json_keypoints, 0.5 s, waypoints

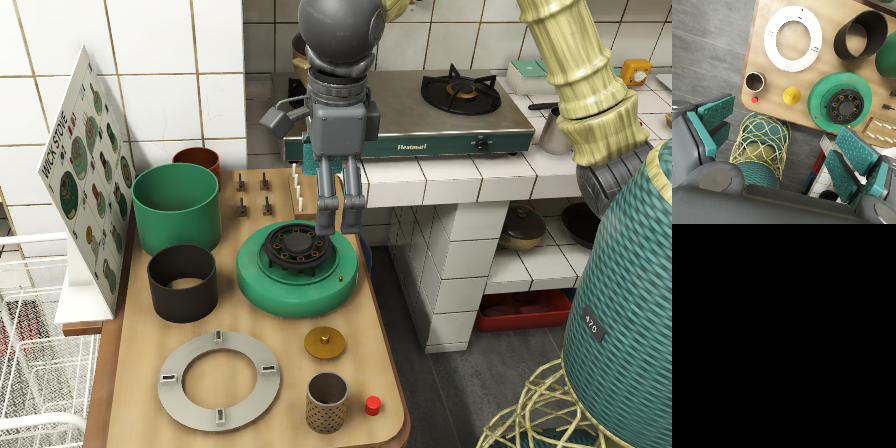R 636 -21 333, 0 0 -100, 0 -100 0, 112. Camera 757 586 800, -16 -76 -63, -98 16 6
{"arm": {"points": [635.7, -21.0, 453.1, 635.9, 44.8, 333.0, 635.8, -87.1, 333.1]}}

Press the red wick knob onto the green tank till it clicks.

{"arm": {"points": [625.0, -7.3, 442.7, 625.1, 38.8, 322.7, 625.0, -53.2, 322.6]}}
